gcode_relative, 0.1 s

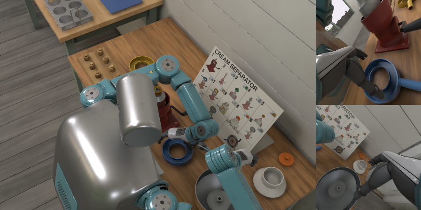R 421 -240 263, 0 0 -100, 100 0 0, 96, tips 15 -12 123, 21 106 124, 4 106 125. L 370 50 55, -6 6 -100, 68 -73 -8, 96, tips 15 21 118, 21 -111 122, 4 -112 122. Base. Camera -69 -581 1333, 30 53 -80, 86 -51 -1

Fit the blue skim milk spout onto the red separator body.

T2 G91 G1 X1.0 Y0.7 Z-0.4 A-0.1 B0.0 C-3.6 S96.0
T2 M100 (index) 0.0 1.1 0.4
T2 M100 (middle) 0.0 1.2 0.8
